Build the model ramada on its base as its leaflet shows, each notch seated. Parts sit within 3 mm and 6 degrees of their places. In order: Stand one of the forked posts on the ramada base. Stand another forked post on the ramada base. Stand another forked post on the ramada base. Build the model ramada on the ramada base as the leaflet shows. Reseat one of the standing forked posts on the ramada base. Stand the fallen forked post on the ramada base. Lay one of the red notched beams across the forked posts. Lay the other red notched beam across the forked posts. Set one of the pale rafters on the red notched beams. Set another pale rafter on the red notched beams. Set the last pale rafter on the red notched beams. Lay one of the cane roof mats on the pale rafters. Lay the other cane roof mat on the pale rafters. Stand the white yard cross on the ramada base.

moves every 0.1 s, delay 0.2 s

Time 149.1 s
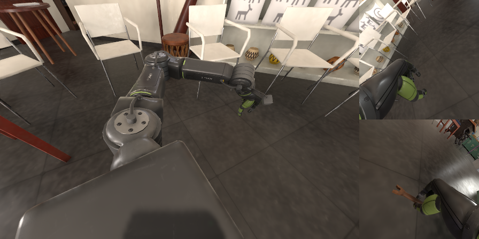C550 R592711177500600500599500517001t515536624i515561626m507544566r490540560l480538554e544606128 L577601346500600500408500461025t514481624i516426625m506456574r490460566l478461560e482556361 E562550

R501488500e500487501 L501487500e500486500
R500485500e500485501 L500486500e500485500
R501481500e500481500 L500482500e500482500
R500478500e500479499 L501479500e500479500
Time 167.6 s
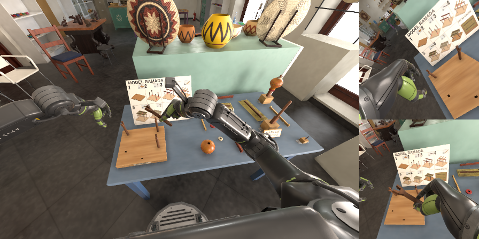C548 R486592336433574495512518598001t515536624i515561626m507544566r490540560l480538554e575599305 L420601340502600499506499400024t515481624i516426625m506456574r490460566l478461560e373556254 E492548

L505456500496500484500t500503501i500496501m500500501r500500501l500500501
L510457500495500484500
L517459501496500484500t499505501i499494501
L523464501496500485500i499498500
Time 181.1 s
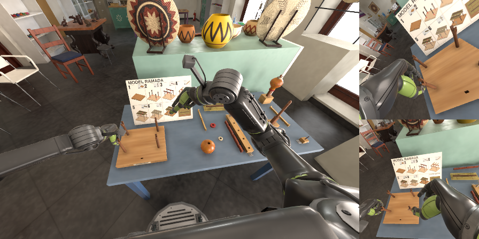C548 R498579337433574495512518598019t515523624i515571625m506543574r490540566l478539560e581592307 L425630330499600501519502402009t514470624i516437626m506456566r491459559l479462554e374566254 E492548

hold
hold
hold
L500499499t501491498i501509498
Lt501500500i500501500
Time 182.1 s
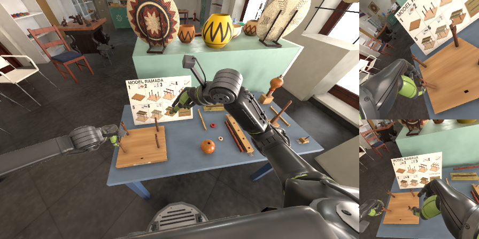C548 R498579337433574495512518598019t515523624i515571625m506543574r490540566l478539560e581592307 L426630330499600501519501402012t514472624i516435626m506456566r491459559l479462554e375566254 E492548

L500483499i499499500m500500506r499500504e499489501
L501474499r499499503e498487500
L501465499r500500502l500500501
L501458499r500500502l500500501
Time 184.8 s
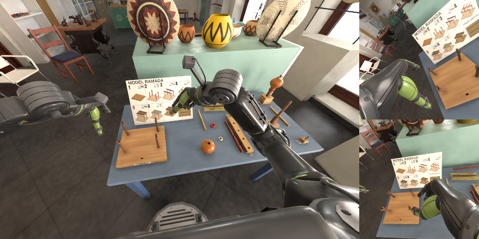C548 R498579337433574495512518598019t515523624i515571625m506543574r490540566l478539560e581592307 L425592330499600501519501402096t515512623i523398626m506394626r490460566l479461559e373553254 E492548

B508490479
B512486469
B516481461
L502498500500500500500 B519477453
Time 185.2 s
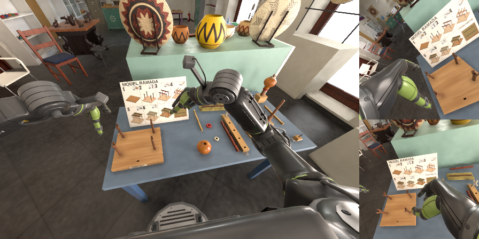C548 R498579338433574495512518598019t515523624i515571625m506543574r490540566l478539560e581592308 L426592331499600501519501402096t515512623i523398626m506394626r490460566l479461559e373553253 E492548

L502498500 B521473446
B523470439
B525468434
B527465429
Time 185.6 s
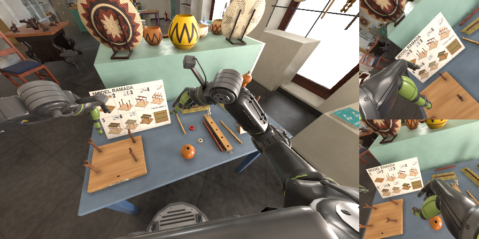C548 R498579337433574495512518598019t515523624i515571625m506543574r490540566l478539560e579592307 L426592330499600501519501402096t515512623i523398626m506394626r490460566l479461559e372553250 E492548

B529463425
B530462422
B530461420
B530460420
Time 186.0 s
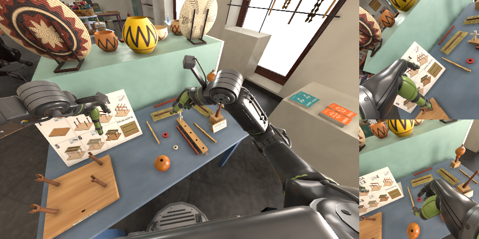C548 R498579337433574495512518598019t515523624i515571625m506543574r490540566l478539560e578592307 L426592330499600501519501402096t515512623i523398626m506394626r490460566l479461559e371553249 E492548

B529460421
B529461422
B528463425
B527465429
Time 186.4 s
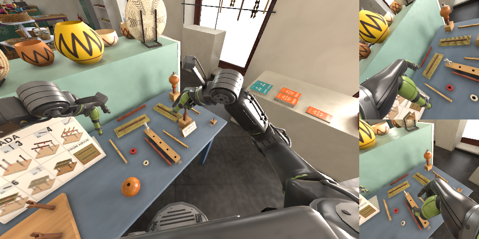C548 R498579337433574495512518598019t515523624i515571625m506543574r490540566l478539560e578592307 L426592330499600501519501402096t515512623i523398626m506394626r490460566l479461559e371553248 E492548

B525468434
B523471440
B521474446
L500499498 B518477453
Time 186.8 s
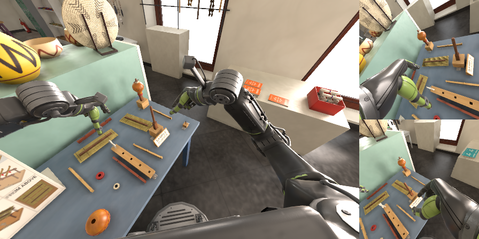C548 R498579337433574494512518598019t515523624i515571625m506543574r490540566l478539560e581592306 L425592330499600501519501402096t515512623i523398626m506394626r490460566l479461559e373553253 E492548

B515481461
B512486470
B509490479
B505494488
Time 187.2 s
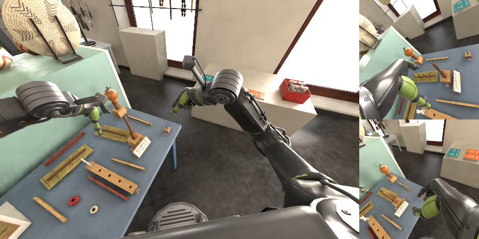C548 R498579337433574494512518598019t515523624i515571625m506543574r490540566l478539560e581592306 L425592330499600501519501402096t515512623i523398626m506394626r490460566l479461559e373553253 E492548

hold
hold
L487505498500497500500t500494501i501501500m500503500 B500500500
L475512499500493500500t500484502i501509500m500512500
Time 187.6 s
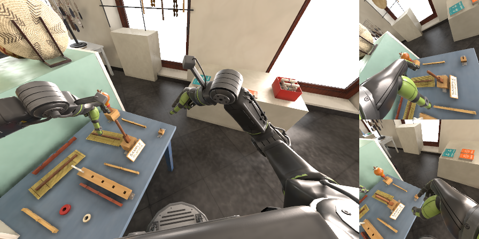C548 R498579337433574494512518598019t515523624i515571625m506543574r490540566l478539560e581592306 L425592330499600501519501402096t515512623i523398626m506394626r490460566l479461559e373553253 E492548

L465518500500489500500t500485501
L457521500500486500500t500488500i500506499m500511500
L452523499500486500500t500491500i500507499m500511500
L451523498500486500500t500488500i500510500m500512500
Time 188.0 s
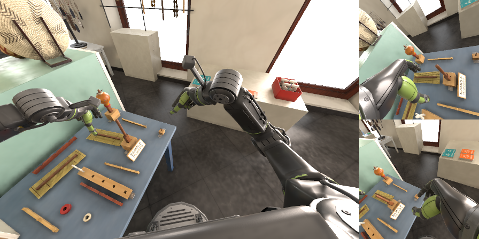C548 R498579337433574495512518598019t515523624i515571625m506543574r490540566l478539560e581592307 L413598330499600500532501405076t515497625i524408626m506405626r490460566l479461559e371554249 E492548

L451523498500485500500t500487500i500510500m500512500
L451523499500485500500t500490500i500511500m500512500
L452523500501486500500t500491500i500511500m500512500
L453522499501486500500t500491500i500513500m500513500
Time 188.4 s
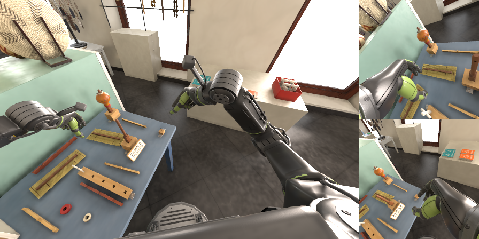C548 R498579337433574495512518598019t515523624i515571625m506543574r490540566l478539560e582592307 L391609330500600500552500415050t515484625i524418626m506419626r490460566l479461559e370557240 E492548

L452522498500485501500t500500499i500502499m500502499
L452523499500485501500t501493498i499505499m500504498r500500499l500499499
L452523499500486500500t500499500i500502500m500502500r500500501l500499500
L453522499501486500500t500492499i500507499m500506499r500500499l500500499e501502508
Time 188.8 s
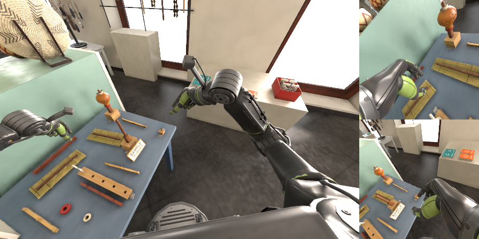C548 R498579337433574495512518598019t515523624i515571625m506543574r490540566l478539560e582592307 L369620330500600500570500428032t515477624i524429625m506430625r490460566l479461559e369558237 E492548

L453522499501485500500t501489498i500508499m500507499r500500497l501500497e502503512
L452521499500485501500t500499500i500501500m500501500r499500500l500500501e504509516
L453523499500486501500t500496499i500502500m500502500r500500499l501500500e506512518
L454523499501486500500t499505502i500498501m500498501r500500502l500500502e507512522
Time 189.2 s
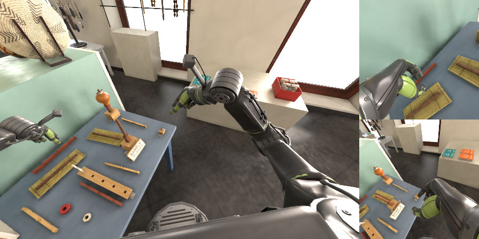C548 R498579337433574495512518598019t515523624i515571625m506543574r490540566l478539560e582592307 L348630329501600500584499445016t516467623i523437624m506436624r490460564l479461557e370559241 E492548

L462518499501488500500
L472512500500492501500
L484507500500496501500
L493503499
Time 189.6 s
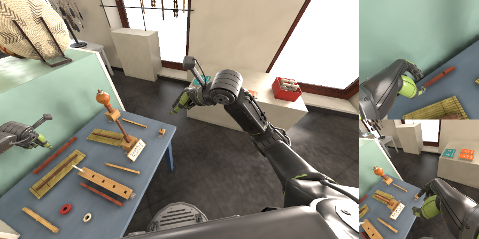C548 R498580337433574495512518598019t515523624i515571625m506543574r490540566l478539560e582593307 L329641329501600500593499462021t515471624i524435625m506435625r490460566l479461559e373565249 E492548

L498500499
hold
hold
hold
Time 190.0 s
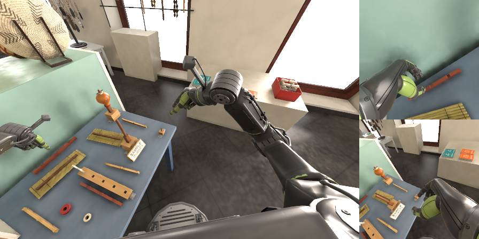C548 R498580337433574495512518598019t515523624i515571625m506543574r490540566l478539560e582593307 L325643329500600500593500464022t515472625i523435625m506435625r490460566l478461559e374567252 E492548

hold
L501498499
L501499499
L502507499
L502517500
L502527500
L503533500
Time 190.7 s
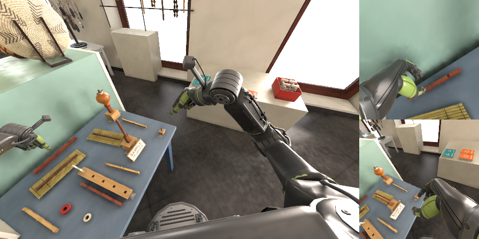C548 R498580337433574495512518598019t515523624i515571625m506543574r490540566l478539560e582593307 L325644329500600500593500464022t515472625i523435625m506435625r490460566l478461559e375568253 E492548

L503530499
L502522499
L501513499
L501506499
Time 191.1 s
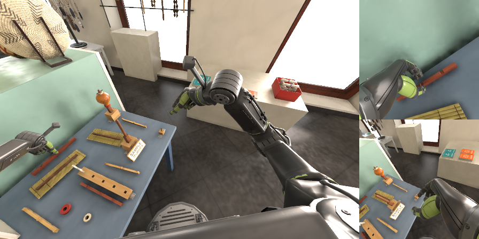C548 R498580337433574495512518598019t515523624i515571625m506543574r490540566l478539560e582593307 L326658329500600500593499464022t515472625i523435625m506435625r490460566l478461559e378575258 E492548

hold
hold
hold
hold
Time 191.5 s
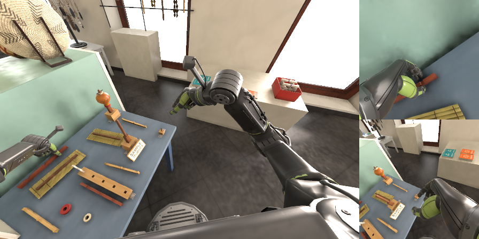C548 R498580337433574495512518598019t515523624i515571625m506543574r490540566l478539560e582593307 L325662329500600500593500464022t515472625i523435625m506435625r490460566l478461559e380578260 E492548

hold
L501491499
L501483496
L497478485
L493479472
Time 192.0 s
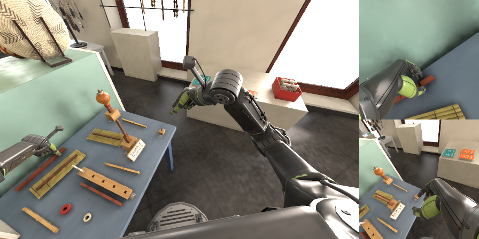C548 R498580337433574495512518598019t515523624i515571625m506543574r490540566l478539560e582593307 L325661329500600500593500464022t515472625i523435625m506435625r490460566l478461559e380577259 E492548

L491490463
L491502462
L494513475
L498518490
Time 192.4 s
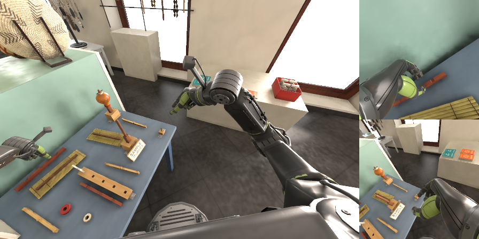C548 R498580337433574495512518598019t515523624i515571625m506543574r490540566l478539560e582593307 L323654321500600500593500464022t515472625i523435625m506435625r490460566l478461559e373570247 E492548

L501515499
L501507500
L502502499
L501499498
